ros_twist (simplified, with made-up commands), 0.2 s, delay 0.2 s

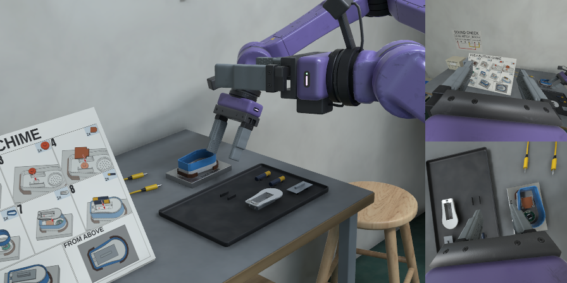R 589 -234 78, 31 42 -85, 80 -59 0, 58. L 473 324 426, 92 -39 -8, -40 -90 -17, 94. Base. Camera 375 1195 684, 15 -91 -37, -99 -15 -4

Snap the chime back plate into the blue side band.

right_twist: {linear: {x: -0.147, y: 0.124, z: -0.021}, angular: {x: -0.05, y: 0.03, z: -0.01}}
right_gripper: {position: 0.058}
left_twist: {linear: {x: 0.000, y: 0.000, z: 0.000}, angular: {x: 0.00, y: 0.00, z: 0.00}}
left_gripper: {position: 0.094}
cmd_vel: {linear: {x: 0.000, y: 0.000}, angular: {z: 0.00}}
